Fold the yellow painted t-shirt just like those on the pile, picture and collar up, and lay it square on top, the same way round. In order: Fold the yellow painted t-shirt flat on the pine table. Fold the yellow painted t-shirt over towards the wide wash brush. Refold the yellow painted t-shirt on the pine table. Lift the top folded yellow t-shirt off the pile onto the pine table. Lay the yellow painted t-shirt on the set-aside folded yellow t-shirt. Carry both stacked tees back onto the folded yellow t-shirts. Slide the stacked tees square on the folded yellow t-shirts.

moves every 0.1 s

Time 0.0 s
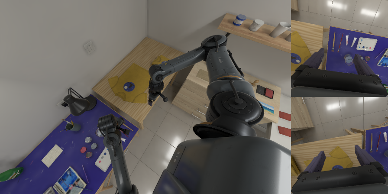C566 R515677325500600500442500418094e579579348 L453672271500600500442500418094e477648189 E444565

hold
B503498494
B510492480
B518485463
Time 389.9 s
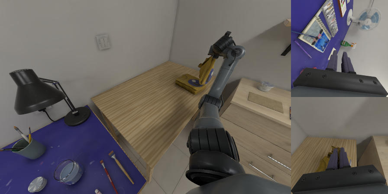C543 R630564433544550574587495451009e591601343 L377597184409541510460409505018e463645136 E428542

R514501511501497501500
R513501511
R512502511
R512503511500499500500
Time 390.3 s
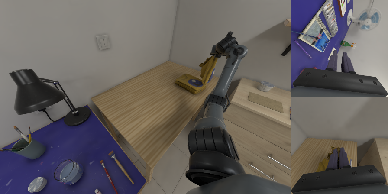C543 R636565438542550576588496453009e596598340 L377597184409541510459409504018e463645136 E428542

R512503510
R510503509501498500500
R509504509
R508505507500499500500
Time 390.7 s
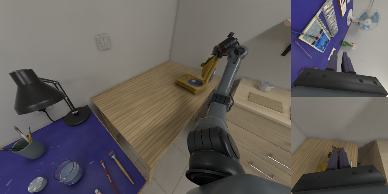C543 R641566442540550577589497455009e599595339 L377597184409541510459409504018e463645136 E428542

R507505506
R506506505
R505506504
R503507503500499500500
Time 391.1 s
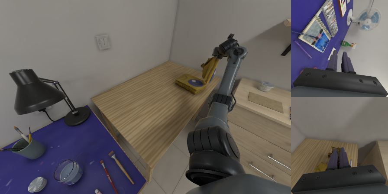C543 R644569445540550577590497456009e600595338 L377597184409541510459409504018e463645136 E428542

R502508502
R501508502
R501507502
R501507501
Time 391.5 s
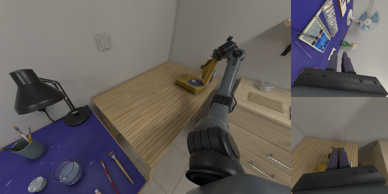C543 R645573446539550577590496456009e601596337 L377597184409541510459409505018e463645136 E428542

R500507500
R500507500
R500507500
R499506500e498507499
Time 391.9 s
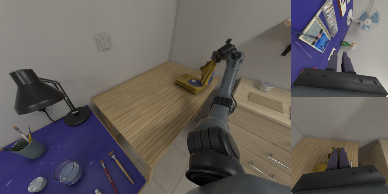C543 R645575446539550577590497456009e601598336 L377597184409541510460409505018e463645136 E428542

R499505500
hold
R500501500
hold
hold
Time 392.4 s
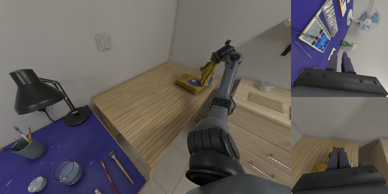C543 R644577446539550577590497456009e601599336 L377597184409541510460409505018e463645136 E428542

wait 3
R500500498
R500500497
R499501496
R499501496
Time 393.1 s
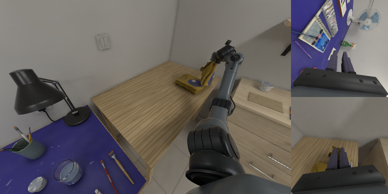C543 R644577444539550577590496456009e601600335 L377597184409541510459409504018e463645136 E428542

R499501496
R498500495
R498500495
R498501494
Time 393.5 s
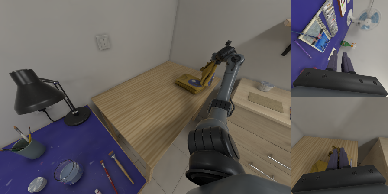C543 R643578442539550577590496456009e600602335 L377597184409541510459409505018e463645136 E428542

R498501494
R497501494
R496501493
R495501492
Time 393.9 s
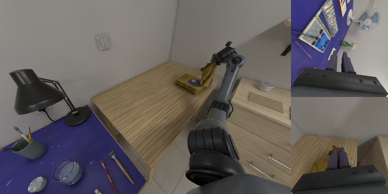C543 R642578439540550577590497456009e600605334 L377597184409541510460409505018e463645136 E428542

R494500492500500500500
R494500492500501500500
R493501492500502500500
R492501491
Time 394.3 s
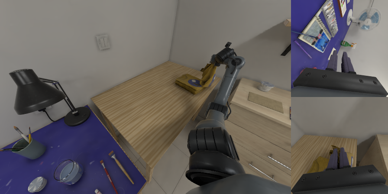C543 R639578436541550577589496455009e598608334 L377597184409541510459409505018e463645135 E428542

R491501491500501500500
R491500491
R490500491499501501500
R490500491499502501500
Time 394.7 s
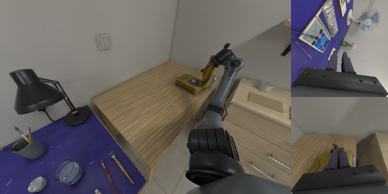C543 R635579431542550576588497453009e595612335 L377597184409541510459409505018e462645135 E428542

R489499492500502500500
R490500492500502499500
R490500492499502499500
R490500493499502500500
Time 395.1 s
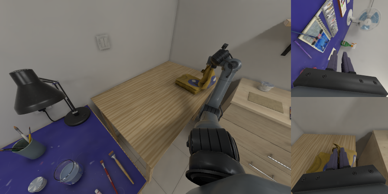C543 R630579428545550574587495450009e591614336 L377597184409541510459409505018e462645135 E428542

R490499494500502500500
R490499494499502499500
R491500493499502499500
R491500494500502500500
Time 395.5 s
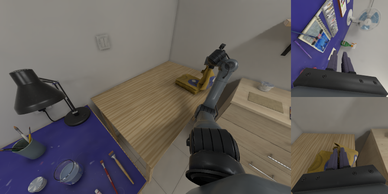C543 R626578425548550572585494448009e587616338 L377597184409541510460409504018e462645135 E428542

R491500495500502500500
R492499495499502499500
R493499495
R493499496500501500500
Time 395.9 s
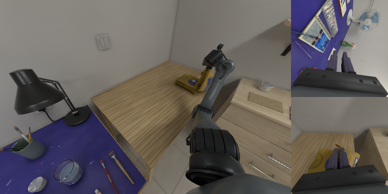C543 R622578422550550571584493445009e583618339 L377597184409541510460409505018e463645135 E428542

R496500498500501500500
hold
hold
hold
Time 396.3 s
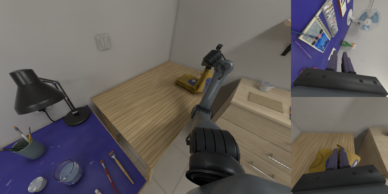C543 R621578422551550570583493445009e582618339 L377597184409541510459409505018e462645136 E428542

hold
hold
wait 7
R504500502500501500500
R508500504
